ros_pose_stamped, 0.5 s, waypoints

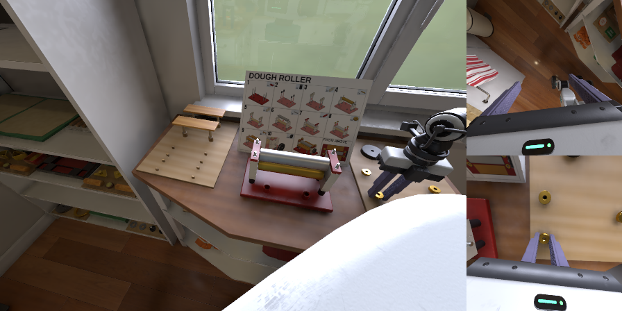R 180 -581 890, 0 0 -100, -74 -67 0, 26. L 360 340 1063, 0 0 -100, 13 -99 0, 128. Head -30 45. Camera 141 -41 1362, 61 -35 -71, -50 -87 0
right_pose: {position: {x: 0.1803, y: -0.5811, z: 0.8896}, orientation: {x: 0.915, y: -0.404, z: 0.003, w: 0.000}}
right_gripper: {position: 0.0258}
left_pose: {position: {x: 0.3598, y: 0.3395, z: 1.0632}, orientation: {x: -0.998, y: -0.065, z: 0.000, w: 0.000}}
left_gripper: {position: 0.1280}
head: {pan: -0.522, tilt: 0.785}

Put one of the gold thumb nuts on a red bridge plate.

right_pose: {position: {x: 0.2134, y: -0.5562, z: 0.9758}, orientation: {x: 0.915, y: -0.404, z: 0.002, w: 0.000}}
right_gripper: {position: 0.0003}
left_pose: {position: {x: 0.3597, y: 0.3398, z: 1.0632}, orientation: {x: -0.998, y: -0.065, z: 0.000, w: 0.000}}
head: {pan: -0.520, tilt: 0.785}
